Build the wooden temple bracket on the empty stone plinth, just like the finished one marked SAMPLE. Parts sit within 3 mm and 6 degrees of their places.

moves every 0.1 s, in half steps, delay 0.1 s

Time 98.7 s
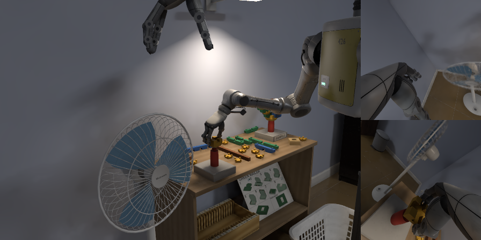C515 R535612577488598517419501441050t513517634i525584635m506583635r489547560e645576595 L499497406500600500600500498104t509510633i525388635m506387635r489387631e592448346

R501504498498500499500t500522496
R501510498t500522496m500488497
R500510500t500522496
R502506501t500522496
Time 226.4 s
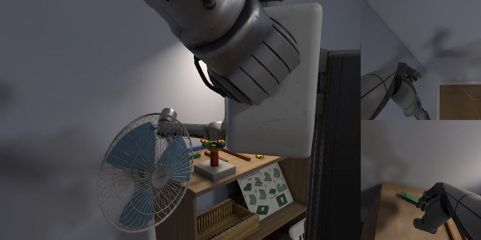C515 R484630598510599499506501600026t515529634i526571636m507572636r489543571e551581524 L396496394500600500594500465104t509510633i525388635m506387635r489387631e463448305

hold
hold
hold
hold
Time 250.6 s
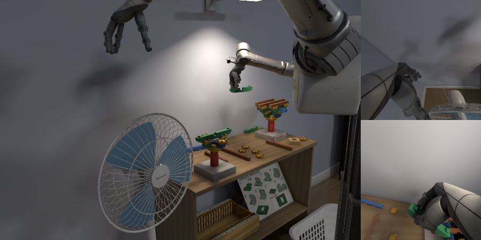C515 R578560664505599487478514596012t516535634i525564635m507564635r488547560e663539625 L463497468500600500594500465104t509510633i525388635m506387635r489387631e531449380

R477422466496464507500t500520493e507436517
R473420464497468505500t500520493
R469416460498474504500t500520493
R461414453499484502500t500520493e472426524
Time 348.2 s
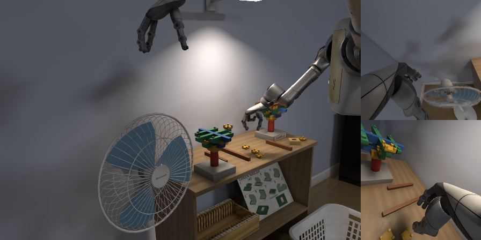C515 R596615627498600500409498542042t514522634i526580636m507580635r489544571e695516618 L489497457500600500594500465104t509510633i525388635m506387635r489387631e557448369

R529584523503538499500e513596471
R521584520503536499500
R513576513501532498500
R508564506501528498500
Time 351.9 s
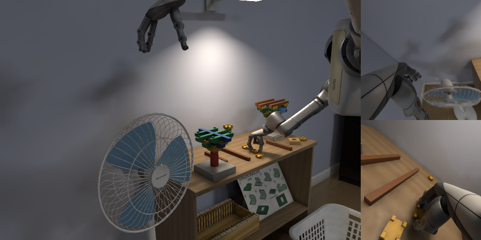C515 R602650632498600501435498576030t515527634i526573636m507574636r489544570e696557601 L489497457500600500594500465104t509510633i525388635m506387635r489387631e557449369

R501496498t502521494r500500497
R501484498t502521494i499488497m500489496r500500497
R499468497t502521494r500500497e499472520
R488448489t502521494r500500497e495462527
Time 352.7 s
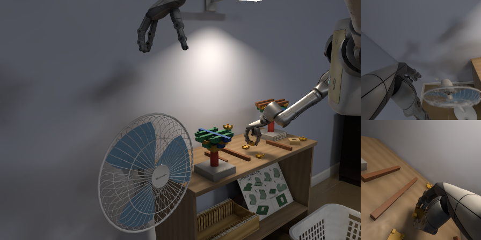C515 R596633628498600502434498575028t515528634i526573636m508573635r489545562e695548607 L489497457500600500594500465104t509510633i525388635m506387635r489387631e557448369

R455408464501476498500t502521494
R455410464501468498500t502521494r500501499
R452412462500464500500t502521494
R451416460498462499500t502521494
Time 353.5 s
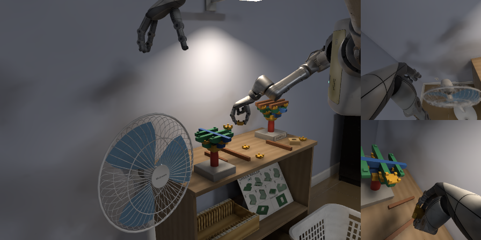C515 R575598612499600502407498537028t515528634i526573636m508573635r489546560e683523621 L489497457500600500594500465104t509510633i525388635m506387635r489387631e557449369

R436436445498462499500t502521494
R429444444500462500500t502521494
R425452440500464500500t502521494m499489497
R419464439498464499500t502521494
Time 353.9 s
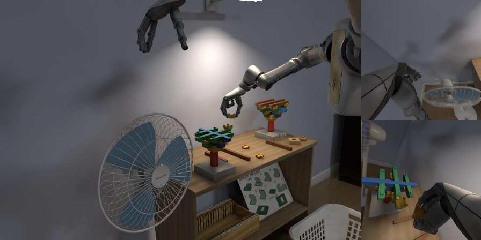C515 R560585601499600502401499510028t515528634i526573636m508573635r489546560e671518624 L489497457500600500594500465104t509510633i525388635m506387635r489387631e557449369

R414474439497462501500t502521494
R412488440499462502500t502521494
R413500438499464502500t502521494
R418510432499464502500t502521494m499489496e398530485
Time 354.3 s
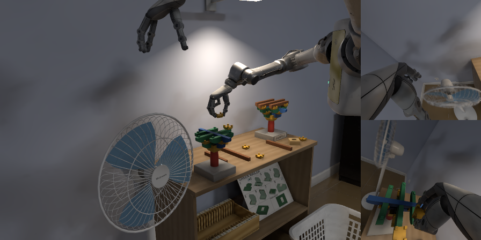C515 R542582588499600501402499483028t515528634i526572636m507573636r489546560e652523625 L489497457500600500594500465104t509510633i525388635m506387635r489387631e557449369

R424518428499464502500t502521494e401528479
R430522426499466502500t502521494e405528475
R437526426499468502500t502521494
R447524435499470502500t502521494
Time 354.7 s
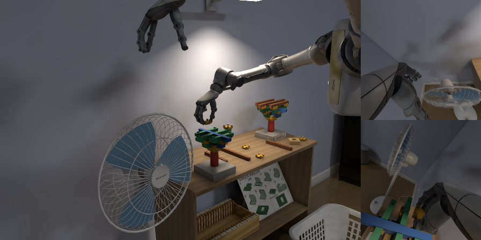C515 R525586573499600500409499458028t515528634i526573636m507573635r489546560e631529621 L489497457500600500594500465104t509510633i525388635m506387635r489387631e557449369

R458524445499474502500t502521494
R472522461499482502500t502521494
R484518474499490502500t502521494
R494508490499496502500t502521494
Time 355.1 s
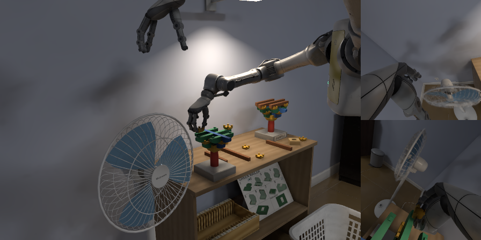C515 R517592562499600499418499443028t515528634i526573636m507573635r489546560e618533615 L488497457500600500594500465104t509510633i525388635m506387635r489387631e557449369

R500502496t502521494
Rt502521494
R503498499500500500500t502521494
R502498501t502521494
Rt502521494
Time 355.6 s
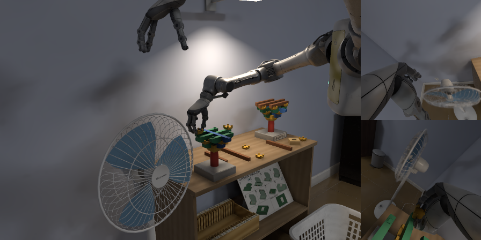C515 R516592561498600499418498442028t515528634i526573636m507573635r489546560e616534614 L489497457500600500594500465104t509510633i525388635m506387635r489387631e557449369

Rt502521494
Rt502521494
Rt502521494
Rt502521494
R504498500t502521494
Rt502521494
Rt502521494
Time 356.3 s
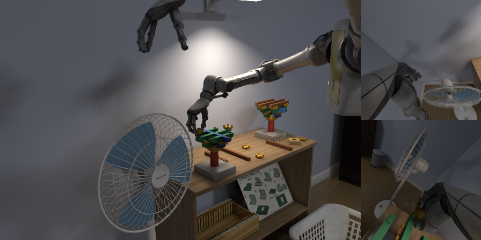C515 R516592562498600499418498442028t515528634i526573636m507573635r489546560e617534614 L489497457500600500594500465104t509510633i525388635m506387635r489387631e557449369

Rt502521494
Rt501521494
Rt501521494
R503502499t501521494
R505508498498504504500t501521494
R505512498t501521494
R505508498t501521494
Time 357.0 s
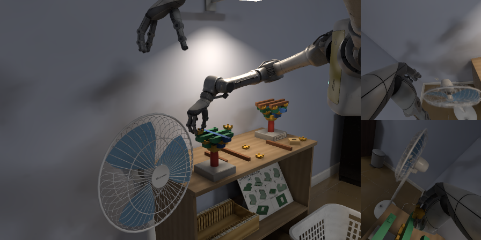C515 R516593561498600499418497443028t515528634i526573636m507573635r489546560e617535614 L489497457500600500594500465104t509510633i525388635m506387635r489387631e557449369

R503508499t501521494
R501508498t501521494
R501508498t501521494
R503506499t501521494
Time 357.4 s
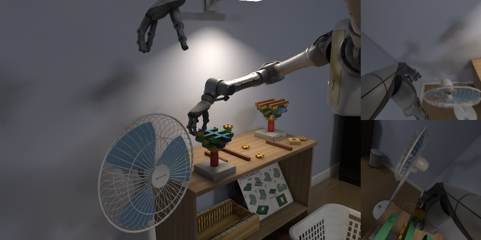C515 R517596561497600498417496444028t515528634i526573636m507573635r489546560e618537614 L489497457500600500594500465104t509510633i525388635m506387635r489387631e557449369

R504504500t501521494
R503504499t501521494
R503504499t501521494
Rt501521494
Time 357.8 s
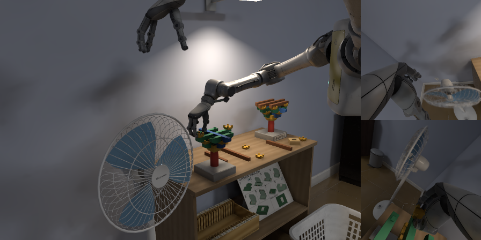C515 R517597561497600498417496444028t515528634i526573636m507573635r489546560e618537613 L489497457500600500594500465104t509510633i525388635m506387635r489387631e557449369

Rt501521494
Rt501521494
Rt501521495
Rt500511498i499494499m500494498
Rt500500499i500499500m500499500
Rt500499500i500501500m500501500
hold
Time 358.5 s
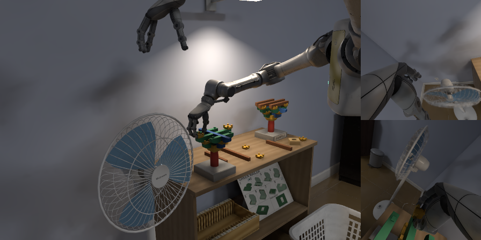C515 R517597561497600498417496444030t515527634i526573636m507574636r489546560e618538613 L489497457500600500594500465104t509510633i525388635m506387635r489387631e557449369

Rt500499500i500501500m500501500
Ri500501500m500501500
Rt499495500i500504500m500504500
Rt499495500
Rt499494500
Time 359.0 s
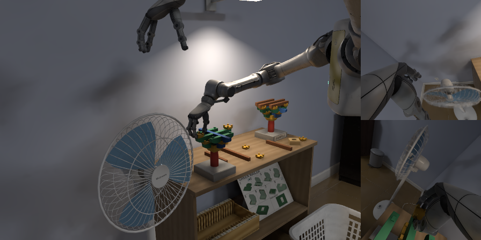C515 R517597561497600498417497444035t515526634i526577636m507578636r489546560e618538613 L489497457500600500594500465104t509510633i525388635m506387635r489387631e557449369

Rt499495500
R502492501
R502480501
R506462505499504502500t500500501i500501500r500499502
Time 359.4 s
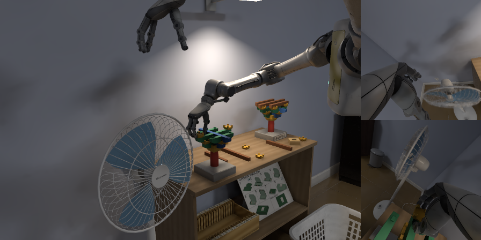C515 R517597561497600498417497444042t514521634i526579636m507579636r489546560e618537613 L489497457500600500594500465104t509510633i525388635m506387635r489387631e557449369

R513446513500510500500t500502501r500499506
R528444534498518499500i499500499r500497507
R546456564495528497500t500502500r500498507
R557478587494536499500r500499505
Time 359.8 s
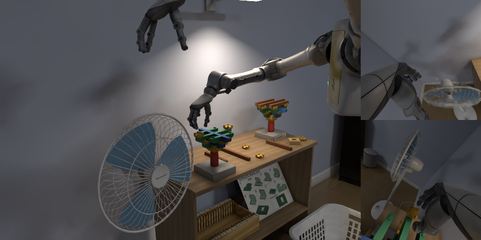C515 R520586567497600498412496452041t514522635i526579635m507579636r489544567e622533617 L488497457500600500594500465104t509510633i525388635m506387635r489387631e557449369

R555498599494538499500m500499499
R552518602494538499500r500500502
R549532599494538499500
R554538592496536500500
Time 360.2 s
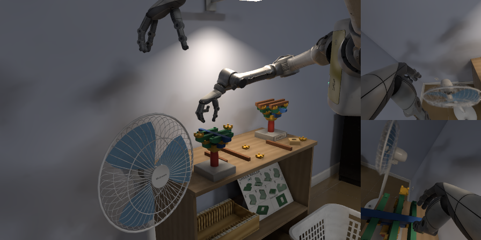C515 R531587588496600493402495479039t514523634i525579635m507578635r489543571e640529622 L489497457500600500594500465104t509510633i525388635m506387635r489387631e557449369

R563538588496536500500e572496505
R570538582496538500500
R575542578495538502500
R575546574495536502500
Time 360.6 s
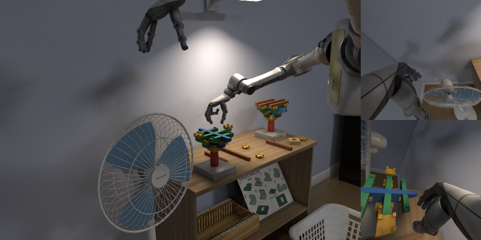C515 R544596606494599490400495506039t514523634i525579635m507578635r489543571e657529623 L489497457500600500594500465104t509510633i525388635m506387635r489387631e557449369

R573550573495536502500
R572554570496538503500
R574560566496538503500
R571562563496538503500
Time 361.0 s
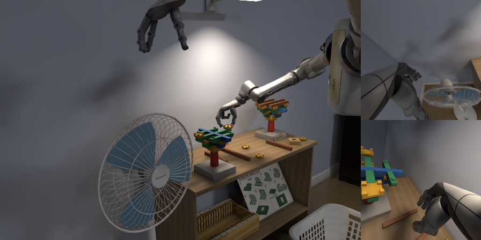C515 R560607622490599488406494533039t514523634i525579635m507578635r489543571e672532621 L489497457500600500594500465104t509510633i525388635m506387635r489387631e557449369

R571564563496538503500
R572566561496538503500
R571568560498538504500
R569570559498534504500
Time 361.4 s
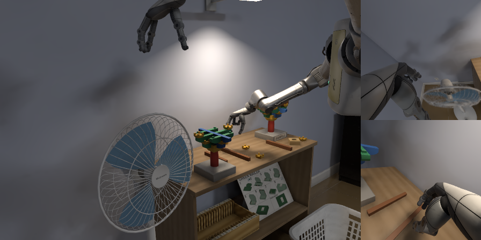C515 R575621636484598488419494558039t514523634i525579635m507578635r489543571e685542614 L489497457500600500594500465104t509510633i525388635m506387635r489387631e557449369

R566570556498530504500
R562566551499520502500
R552558544502510501500
R537546532
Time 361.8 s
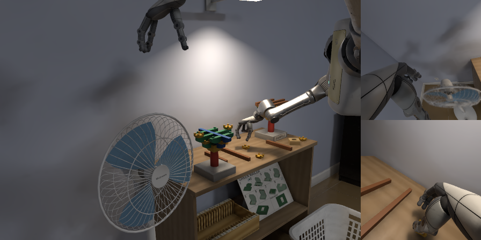C515 R588635648480598490431494572039t514523634i525579635m507578635r489543571e692553606 L489497457500600500594500465104t509510633i525388635m506387635r489387631e557449369

R526536520
R516522513
R507508504500500500500
hold
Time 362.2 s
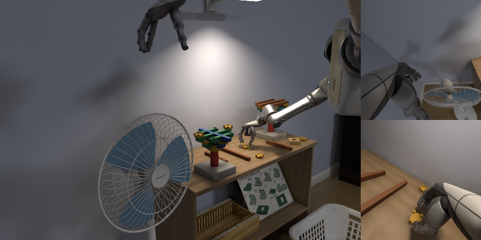C515 R593642653480598490431493572039t514523634i525579635m507578635r489543571e692557603 L489497457500600500594500465104t509510633i525388635m506387635r489387631e557449369

hold
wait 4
R499496497
hold
hold
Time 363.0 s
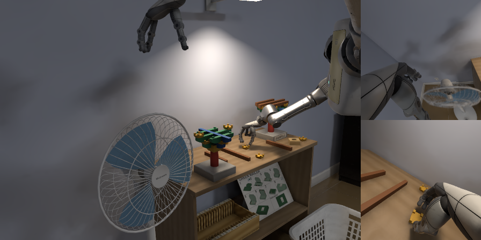C515 R593642652480598490431493572039t514523634i525579635m507578635r489543571e691557603 L489497457500600500594500465104t509510633i525388635m506387635r489387631e557449369

hold
R499506497t500497500i500502501m500503501
R498514495
R498518495i500502500m500502500
R501518498501500498500
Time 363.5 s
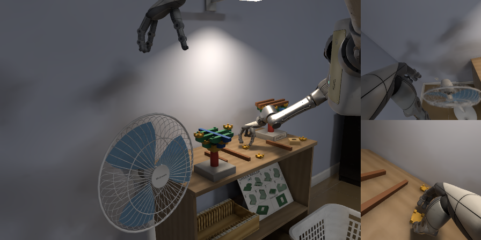C515 R592644652480597490431493572043t514521634i525581636m507580636r489543571e691558603 L489497457500600500594500465104t509510633i525388635m506387635r489387631e557449369

R501516498
R504516497
R502512496
R501508498
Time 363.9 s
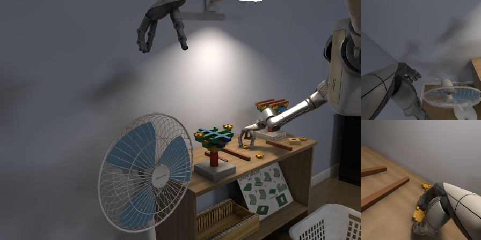C515 R592648652481598490431494572044t514520634i525581635m507581635r489543571e689560602 L489497457500600500594500465104t509510633i525388635m506387635r489387631e557449369

hold
hold
hold
R501498498t501505500i500497500m500497500
Rt501506500i500496500m500495500
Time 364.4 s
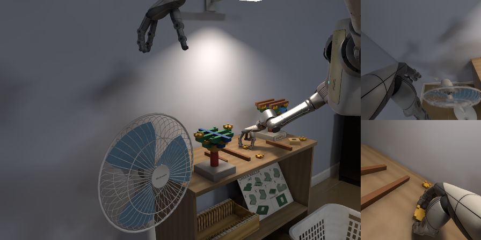C515 R592650652481598490431494572044t514520634i525581635m507581635r489543571e688561601 L489497457500600500594500465104t509510633i525388635m506387635r489387631e557449369

Rt501506500i500496500
Rt501505500i500496500m500495500
R501498498t501504500i500496500m500495500
Rt501504500i500496500m500495500
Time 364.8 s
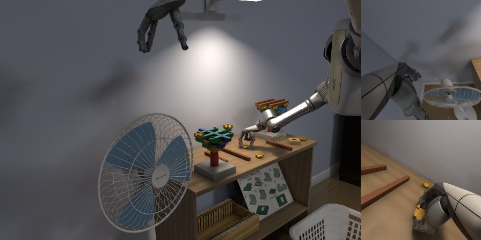C515 R592650652481598490431494572032t515527634i525576635m507575635r489543571e688562601 L489497457500600500594500465104t509510633i525388635m506387635r489387631e557449369

Rt500499500i500496500m500501500
Rt501506499i500499500m500498499
Rt501515497i499496499m500494498r500501497
Rt502523494i499492498m499490497r500500497
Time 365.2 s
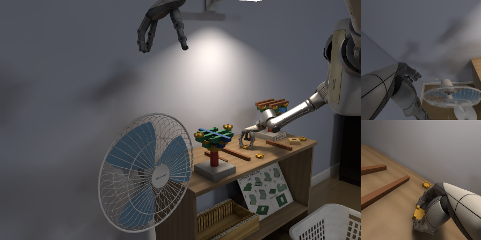C515 R592650652481598490431494572031t515527634i526574636m507574635r489543571e688562601 L489497457500600500594500465104t509510633i525388635m506387635r489387631e557449369

R501490498t502522493i499490497m499489496r500500497
R499474497t502522493i499488497m499487496r500500497
R494454490500502500500t502521494r500500497
R483436476t502521494m500488496r500500497e515472514
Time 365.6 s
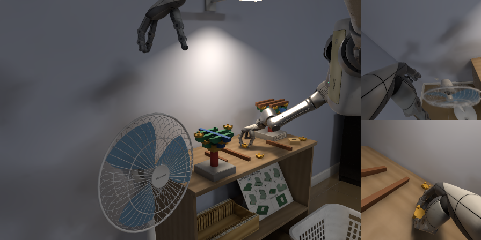C515 R592646652481598491431493572028t515529634i526574635m506574635r489544567e689560602 L489497457500600500594500465104t509510633i525388635m506387635r489387631e557449369

R471424461500502500500t502522494r500501497e512470515
R461414453499504502500t502522493i499490497r500501497e505474516
R454412445498504499500t502522493r500501497
R451412442498504499500t502522493
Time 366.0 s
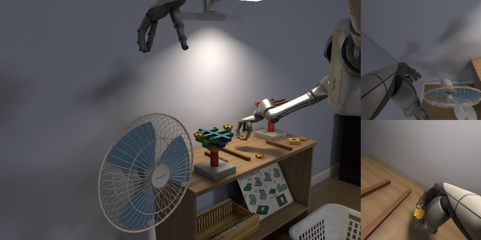C515 R585630644480598491433493574028t515529634i526574635m507573635r489545563e692555604 L489497457500600500594500465104t509510633i525388635m506387635r489387631e557449369

R449412441500506500500t502522494r500501498
R449416441500506500500t502522494
R447416440500506500500t502522494r500502499
R446418442499506497500t502522493e452494520
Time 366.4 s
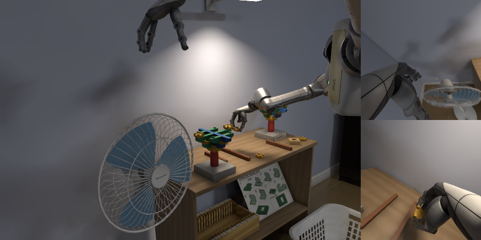C515 R574612632480598492437494577028t515529634i526573635m507573635r489546561e690553607 L489497457500600500594500465104t509510633i525388635m506387635r489387631e557449369

R443420440499506497500t502522493e440498521
R438424440500506500500t502522493e430504519
R434432435500506500500t502522494
R429442433500504500500t502522494
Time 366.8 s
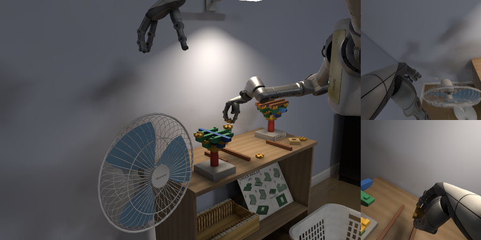C515 R562596619480598493441494580028t515529634i526574635m507573635r489547560e678553611 L489497457500600500594500465104t509510633i525388635m506387635r489387631e557449369

R427458427500504500500t502522494
R427474423500504500500t502522494
R433488424499502502500t502522493e403536478
R445500432t502522493e422530477
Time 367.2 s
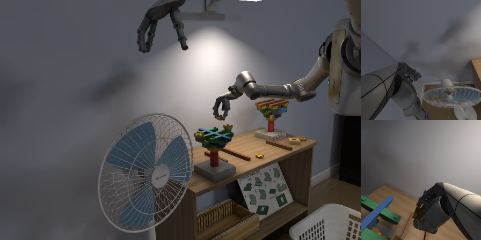C515 R546589604480598494443494582028t515529634i526573635m507573635r489547560e658559609 L489497457500600500594500465104t509510633i525388635m506387635r489387631e557449369

R462510447t502522493e445524477
R479520467t502522494e470520480
R492518485t501522494e486514488
R501510494t501522494e496506496
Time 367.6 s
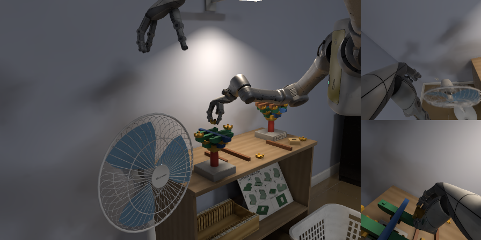C515 R538592594480598493443494582028t515529634i526573635m507573635r489547560e646565605 L489497457500600500594500465104t509510633i525388635m506387635r489387631e557449369

Rt502522494
Rt502522493
Rt502522493
Rt501522494
Rt501522494
Rt501522494
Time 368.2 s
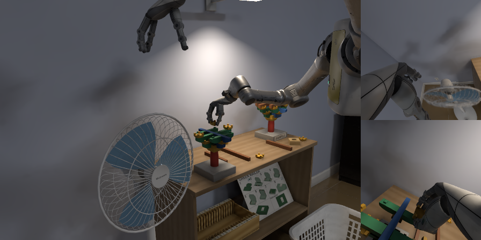C515 R538592594480598493443494582028t515529634i526573635m507573635r489547560e646565604 L489497457500600500594500465104t509510633i525388635m506387635r489387631e557449369

Rt501522493
Rt501522493
Rt501522493
R502498501t501522494
Rt501522494
Rt501522494
Rt501522494
Rt501522493
R503500499t501522493
R503506499501500498500t501522493
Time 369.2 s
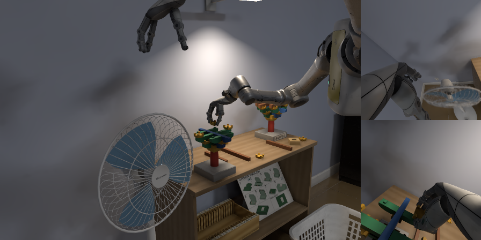C515 R538592594480598493443494582028t515529634i526573635m507573635r489547560e646565604 L489497457500600500594500465104t509510633i525388635m506387635r489387631e557449369

R503510499502500496500t501522494
R503508499502498496500t501522494
R503504499t501522494
R503506499t501522494
